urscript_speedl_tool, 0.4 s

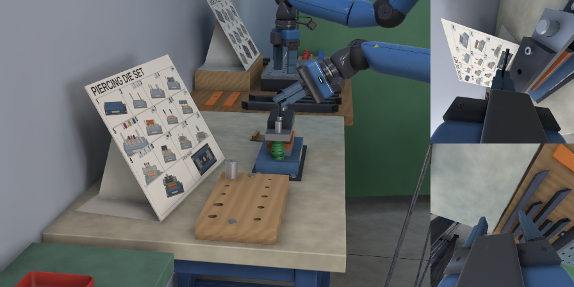R 217 356 2051, 0 100 0, -43 0 90, 70. L 156 352 1559, -87 50 -7, 50 87 -3, 6. Base. Camera 513, 0 28 96, 100 1 0

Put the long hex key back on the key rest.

speedl(in_tool([0.000, 0.000, 0.000, 0.00, 0.00, 0.00]), a=5) # right
rq_move(65) # right
speedl(in_tool([-0.004, -0.008, -0.004, 0.00, 0.14, -0.10]), a=5) # left
rq_move(255) # left
set_base([0.000, 0.000, 0.000])
